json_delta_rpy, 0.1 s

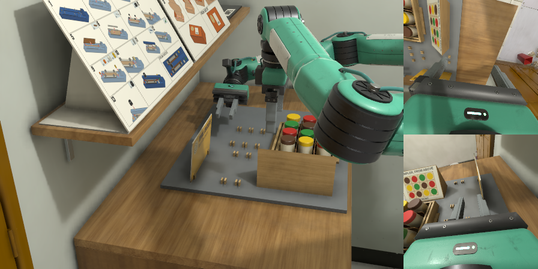R 738 -189 118, -1 94 -35, 100 1 0, 32. L 543 153 280, 0 0 -100, 0 100 0, 110. Base. Camera 425 1140 723, 25 -86 -44, -96 -27 -2

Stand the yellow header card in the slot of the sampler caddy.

{"right": {"position": {"x": 10.2, "y": 3.4, "z": 3.8}}}
